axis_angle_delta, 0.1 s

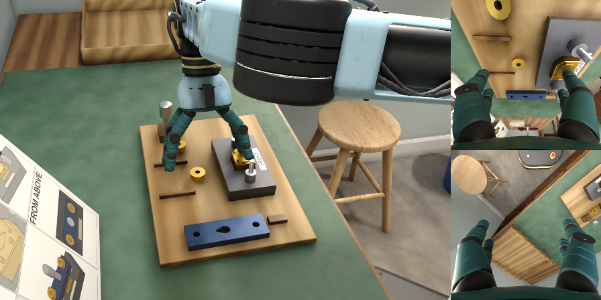R 499 -147 1115, 0 0 -100, 0 100 0, 112, tips 19 -66 131, 19 66 131, -19 66 131, -19 -66 131. L 452 255 873, -23 24 -94, -73 -69 0, 112, tips 18 65 131, 19 -65 131, -19 -65 131, -19 65 131. Camera 179 743 1334, 34 -70 -63, -88 -47 4

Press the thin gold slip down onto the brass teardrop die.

right position: 0.0 0.0 0.0; rotation: 0.24 -0.06 -0.97 0.1
left position: 0.0 0.0 -0.2; rotation: 0.00 0.16 -0.99 0.1; thumb: 0.0 0.0 0.0; index: 0.0 0.0 0.0; middle: 0.0 0.1 0.0; ring: 0.0 0.0 0.0
